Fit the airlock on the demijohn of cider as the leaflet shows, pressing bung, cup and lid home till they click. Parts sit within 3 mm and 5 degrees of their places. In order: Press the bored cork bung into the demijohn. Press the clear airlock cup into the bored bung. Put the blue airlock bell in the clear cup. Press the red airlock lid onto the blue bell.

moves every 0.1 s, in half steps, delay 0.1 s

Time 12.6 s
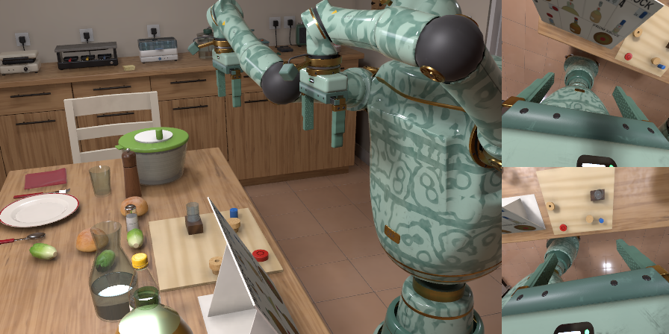C521 R481588600500600499465501594110e513563543 L530582508500600501465500594110e566529444

hold
B500499497
B501495489
R501500502 L501498502 B503490477
B505485465
B506481454
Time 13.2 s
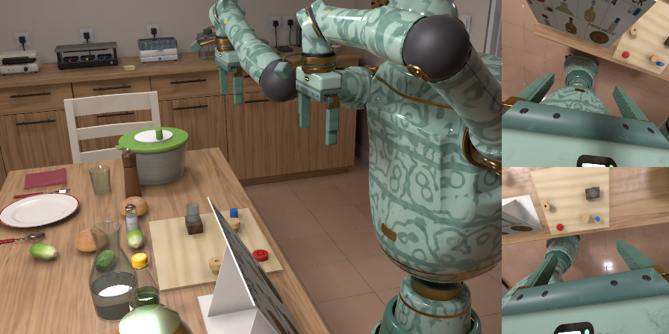C521 R483588611500600500471500596110e511563552 L527582516500600501471499596110e558529450

L499500503 B506477444
B507473436
B508470429
B508468424
B508466420
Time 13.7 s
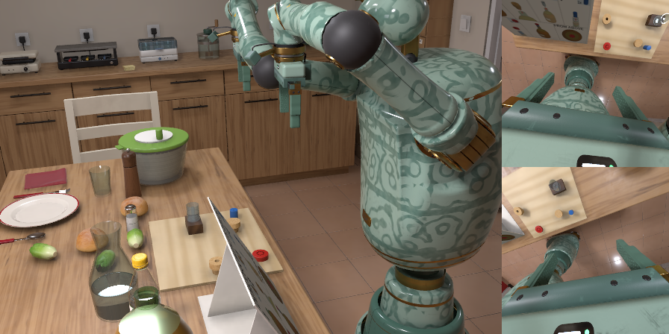C521 R495588652500600499494501600110e509563587 L515582549500600501494499600110e531529478

B508465418
B508465418
B508467422
B508468424
B508471430
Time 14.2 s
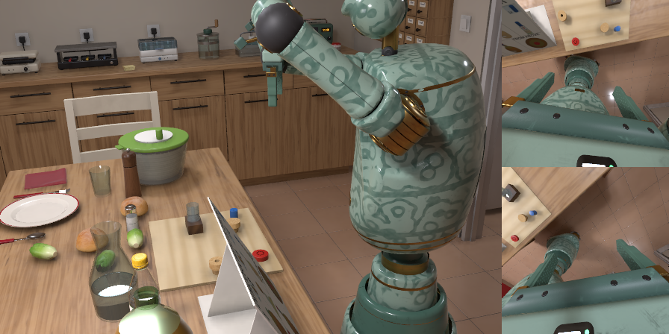C521 R522588696500600499523501597110e517563630 L512582591501600500523500597110e507529519

B507474438
B506478447
B505482457
B504487469
B502492481
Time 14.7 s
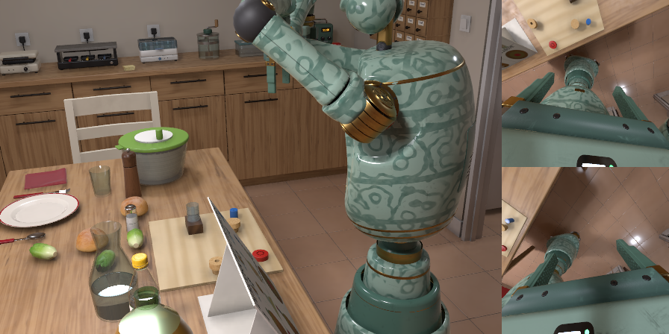C521 R545588719500600499540501592110e529563655 L517582618500600500540500592110e498529547

B501496492
hold
hold
hold
hold
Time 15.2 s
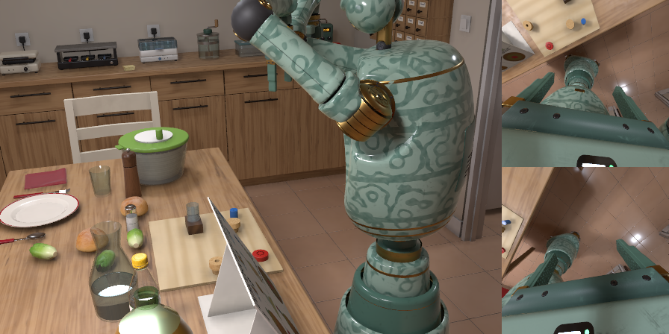C521 R547588720500600499541501591110e530563657 L517582620501600500541500591110e498529549

R502496499 L502498499
R502486499e503488501 L503486498e496496501
R503468498e507472500 L503468498e502478499
R504454499501500502500e512460499 L504454499501500502500e512458497
R504450499e512456499 L503452498e517450496
R500456500500500500500e512460499 L500456500e515452497
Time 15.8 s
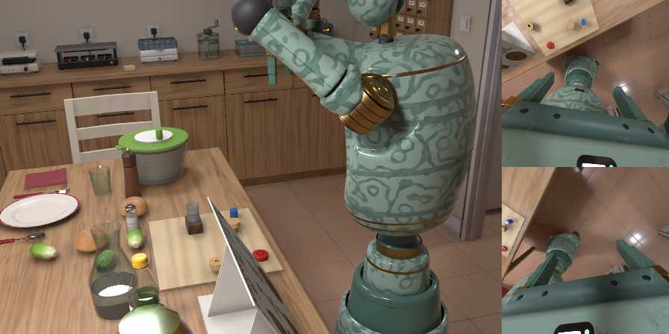C521 R548581720499600500541501591110e532555656 L518575619500600501541499591110e500522548

R497468499e509470499 L498466501e509462499
R497486499 L497484502499500498500e503480501
L498498501
hold
R500498500500500500500
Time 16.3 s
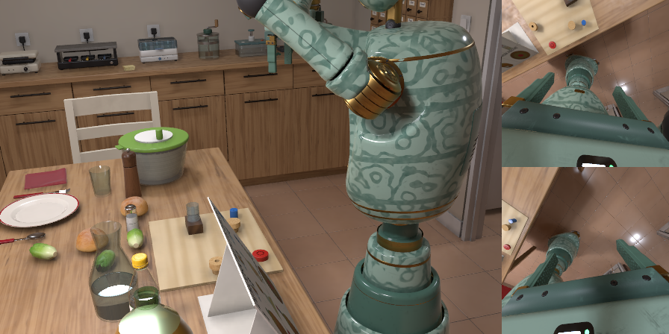C521 R547576720500600499541501591110e533551656 L517570620501600500541500591110e501517549

hold
L501500497500498500460
L495512489500488500460
L488528479500476500477
L478548464500468500500
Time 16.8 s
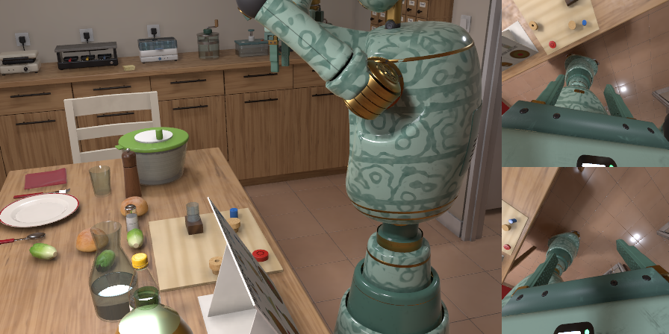C521 R547576720500600499541501591110e533551656 L516571618501600500536500593070e500517546

L471562454500466500500
L465570449500466500500
L464572447500468500500
L464574447500468500500
L462574448500466500500
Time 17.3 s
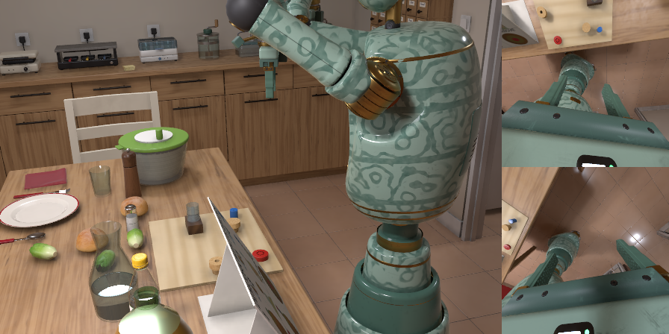C521 R547575720500600499541501591110e533551656 L508589606501600500506500600066e494524534

L462572448500466500500
L461574446498468501500
L464574447499468503500
L467576448501466502500
L467574448500466500500
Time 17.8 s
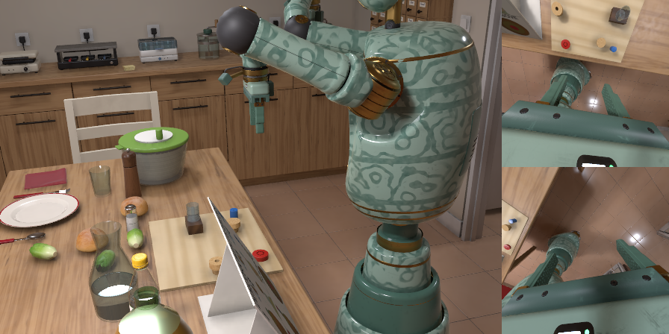C521 R547575720500600499541501591110e533551656 L497609593500600500476500597066e490535522

L467574448500468500500e491550455
L467574448500468500500e494550456
L469576446498468501500e496548459
L468574449498468501500
L468576449499466503500
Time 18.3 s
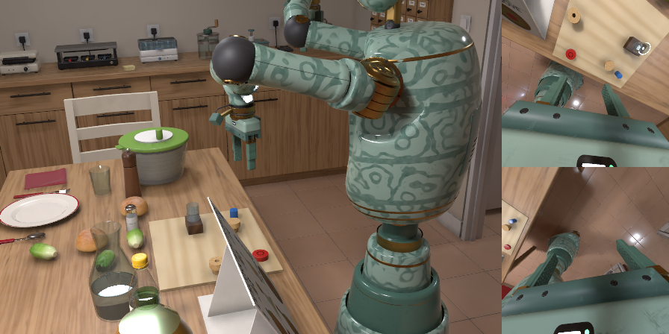C521 R547575720500600499541501591110e533551656 L488629579501600500448500586066e489548511

L467576448501466502500
L469578446501466502500e508556458
L470576448500468500500e509562460
L470576448498468501500e509556467
L468578449498466501500e512560468
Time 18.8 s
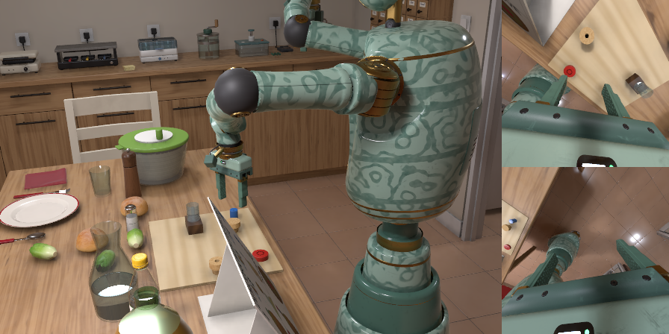C521 R547575720500600499541501591110e533551656 L480649566501600500425500566066e490562502

L468574449501466502500
L473568453501472502500
L478562460501478502500
L483546475501488502500
L490532485
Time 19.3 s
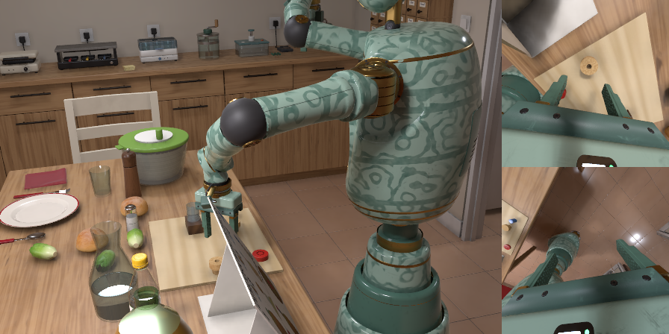C521 R547575720500600499541501591110e533551656 L472668554500600500411500545066e493572498

L497516495
hold
L500498500498500501500
L500498500
hold
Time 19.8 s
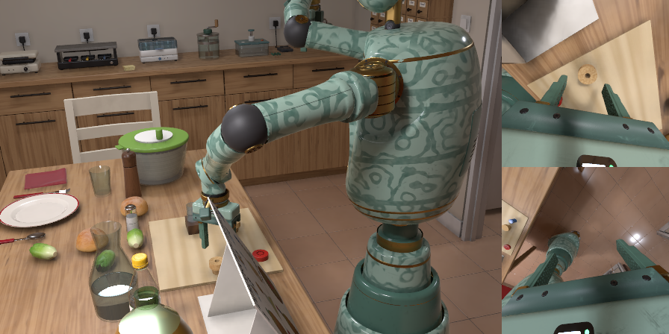C521 R547575720500600499541501591110e533551656 L471671553500600500410500544066e492573498

hold
hold
hold
L501498502
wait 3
L496510498
L495524496
L495538496
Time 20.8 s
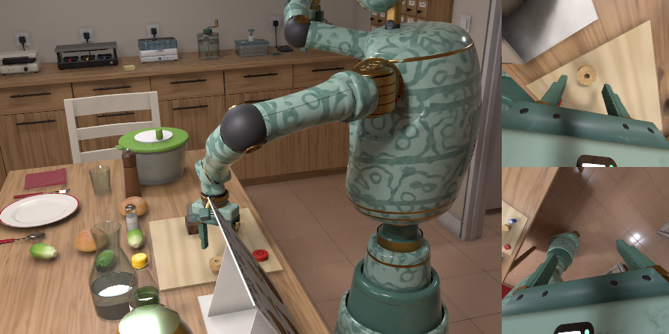C521 R547575720500600499541501591110e533551656 L470673553500600500410500544066e492574499

L495544496
L498538497
L499524498
L500510500
hold
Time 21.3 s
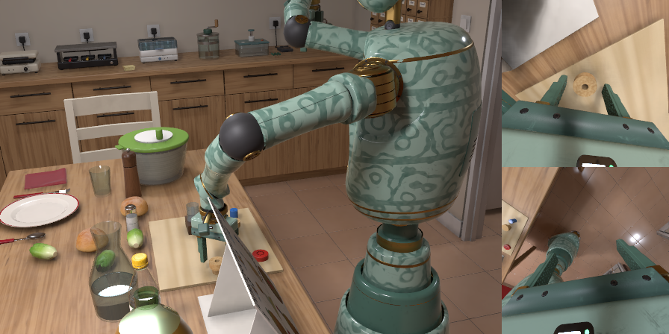C521 R547575720500600499541501591110e533551656 L470681552500600500410500544066e491579502

L502500499
hold
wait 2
L500500500500500500460
L500500500500500500460
L500498500500500500460
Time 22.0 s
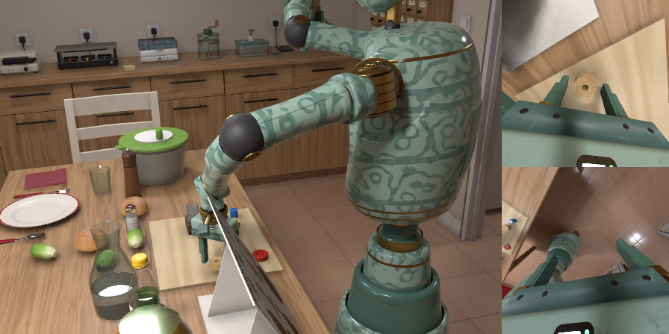C521 R547575720500600499541501591110e533551656 L470682552500600500410500544040e491579502

L500498500500500500490
L499488503500500500490
L496470508500500500490
L487444513500502500500
L479422522500506500500
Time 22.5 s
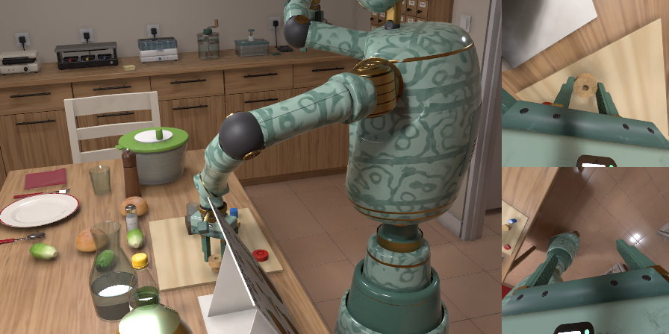C521 R547575720500600499541501591110e533551656 L469678553499600500410499545040e491576501

L470408523500508500500
L465402516500508500500e499450496
L463398503499508498500
L464396490499508498500
L467398476499508498500
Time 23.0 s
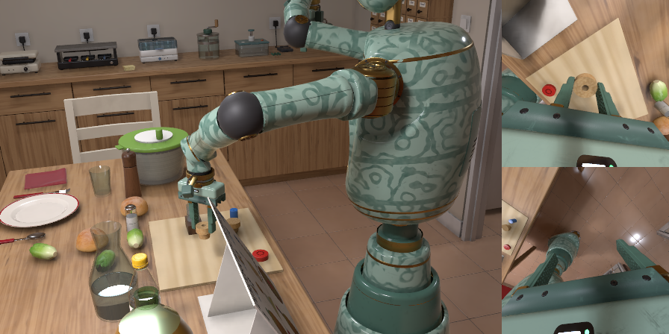C521 R547575720500600499541501591110e533551656 L461653557499600500414499551040e492564498

L470404462500508500500
L471410450500506500500
L475414437499506498500
L475420427499508498500
L479428420499508498500
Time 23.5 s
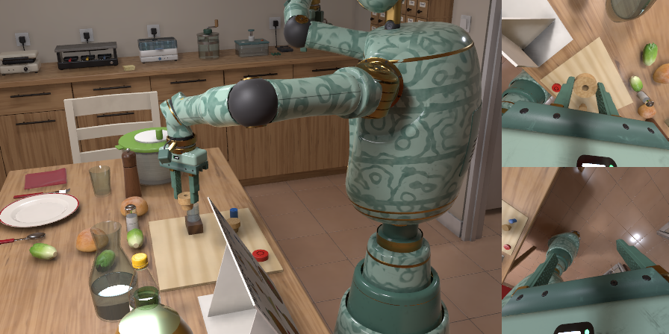C521 R547575720500600499541501591110e533551656 L453628545500600501417499556040e499558488

L481436411497508499500
L483442407497508499500
L487448402500508500500
L489454399500506500500
L492460395497506499500
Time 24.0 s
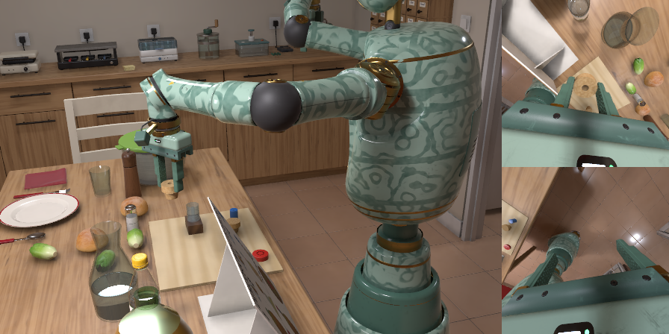C521 R547575720500600499541501591110e533551656 L449613521500600501422499563040e509559478

L492468395497508499500
L495474392497508499500
L497478391499508498500
L499484387497508499500
L499490387498506501500
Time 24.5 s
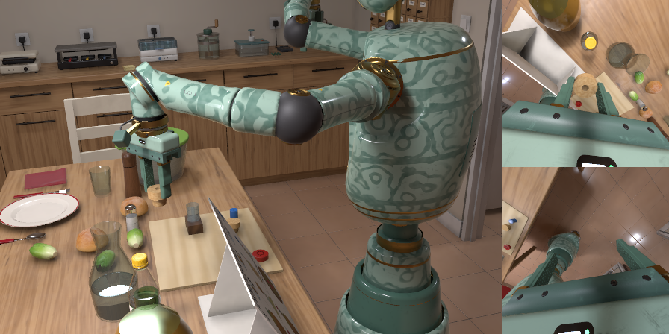C521 R547575720500600499541501591110e533551656 L447605494500600501427499568040e516562472

L500498386498506501500
L501504388497508499500
L501514388497508499500
L504524391497506499500
L505536405497506499500
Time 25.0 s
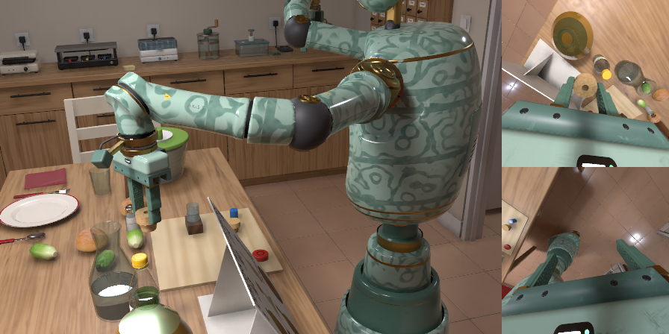C521 R547575720500600499541501591110e533551656 L446606466500600501432499573040e518563471

L504546425
L504546452498502501500
L502538477498502501500
L500524490
L501510497
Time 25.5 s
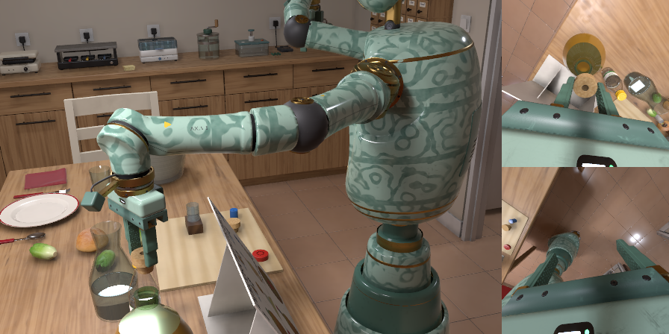C521 R547575720500600499541501591110e533551656 L447617452500600501434500575040e517565472

L502502499
hold
hold
L501508494
L500516493
L499526491
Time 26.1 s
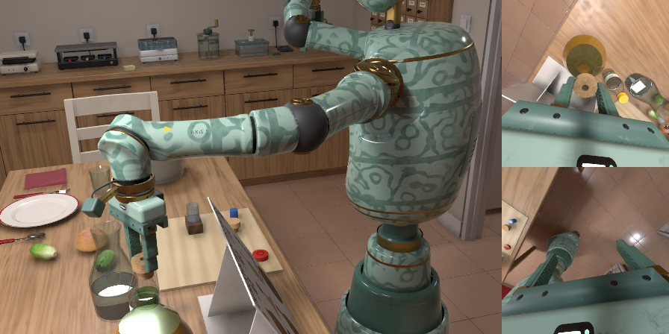C521 R547575720500600499541501591110e533551656 L447619451500600500434500575040e516565472

L499532491
L501534494
L502534499
L502528499
L502520499
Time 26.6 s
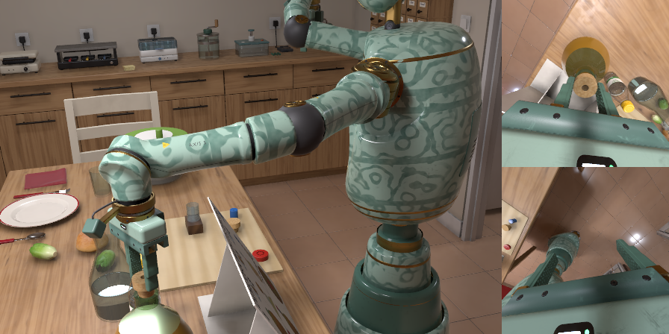C521 R547575720500600499541501591110e533551656 L446627450500600500434500575040e515566473

L502516499
L501514502
hold
hold
hold
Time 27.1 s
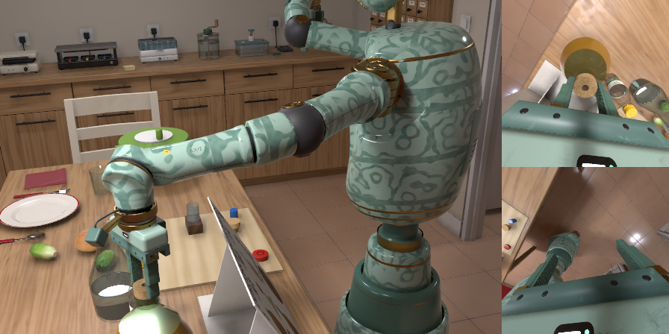C521 R547575720500600499541501591110e533551656 L446629450499600500434499575040e515567473

L502518499
L502522499502500496500
L502524499
L500522500501500497500
L501514502
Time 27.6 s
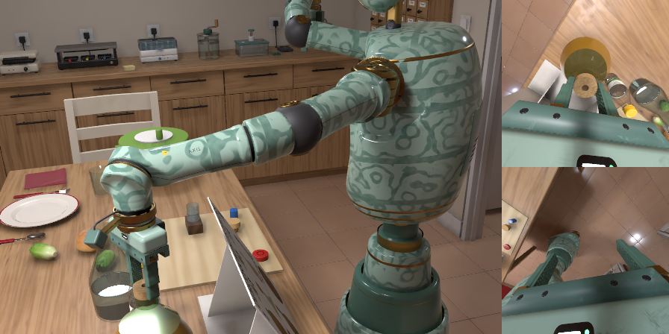C521 R548576720500600499541501591110e533551656 L446630450500600501433499575040e514567474

L503508501500500500500
L501500502
L501496502
L501494502
hold
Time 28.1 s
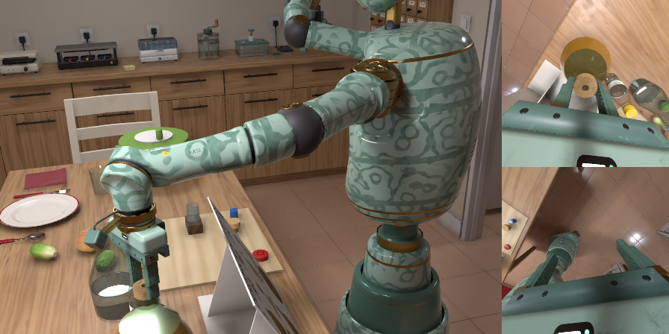C521 R547575720500600499541501591110e533551656 L446630450500600501433499575040e515567473

hold
L501494502500502500522
hold
hold
hold
L502488499
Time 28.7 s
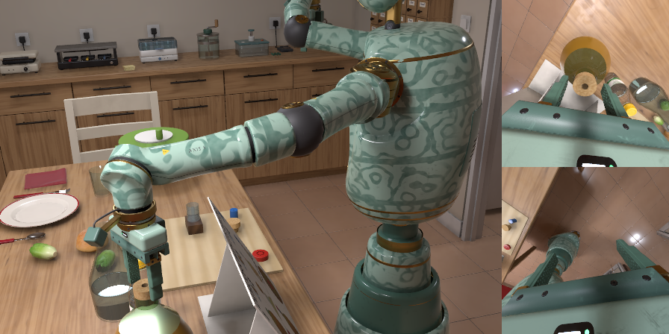C521 R547575720500600499541501591110e533551656 L446629450500600501434499575062e515567473

L503466501
L501444516500502500500
L499432542500506500500
L498438572500508500500
L498456593500508500500
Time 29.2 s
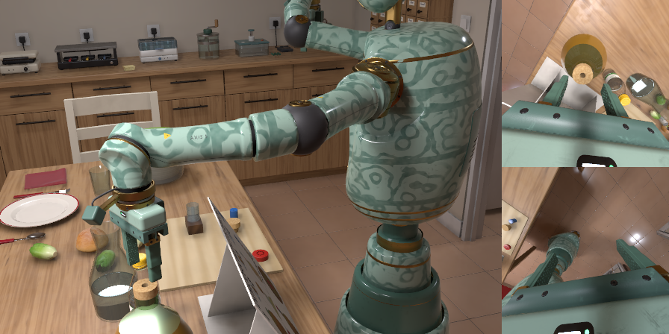C521 R547575720500600499541501591110e533551656 L446617455499600501436499577062e518565471

L498476608500508500500
L499494612500510500500
L500506614502510499500
L500514614502508499500
L501520615502508499500
